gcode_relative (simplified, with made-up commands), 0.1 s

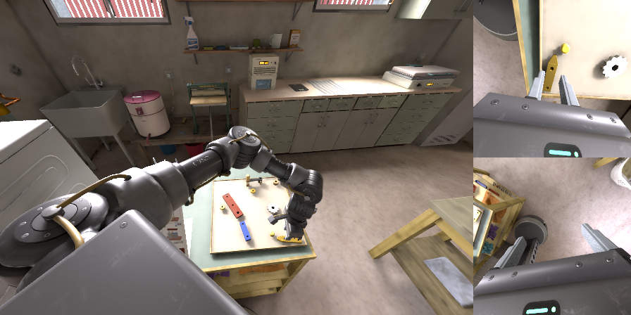R 450 -469 1202, 0 0 -100, 0 -100 0, 110. L 479 48 874, 0 1 -100, 86 51 0, 29. Base. Head 35 41. Camera 119 47 1545, 61 43 -66, 57 -82 0

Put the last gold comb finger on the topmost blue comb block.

G4 P0
